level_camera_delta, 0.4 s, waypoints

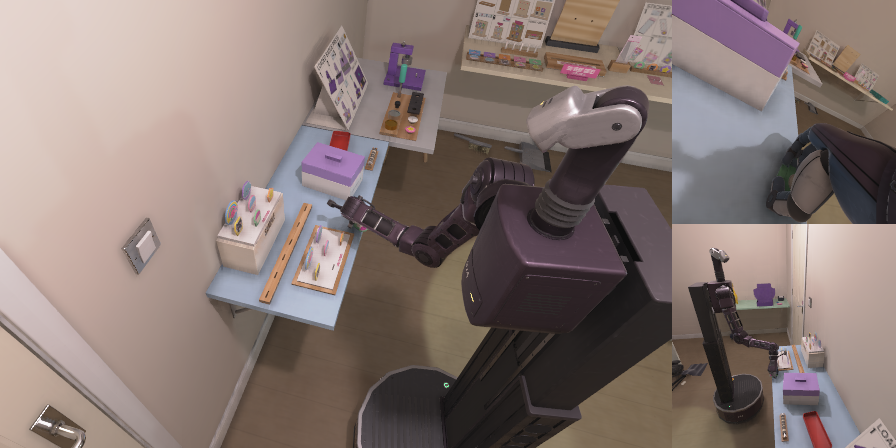R 106 1018 934, -14 98 10, 57 0 82, 10, tips 15 23 91, 15 53 92, 5 38 52, -9 36 47, -18 35 43. Base. Camera 1019, 3 74 67, 100 -4 0

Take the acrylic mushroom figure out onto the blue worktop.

R500501500500501500508t499494500i499507500m500499501r501498501l500499500 B500500500
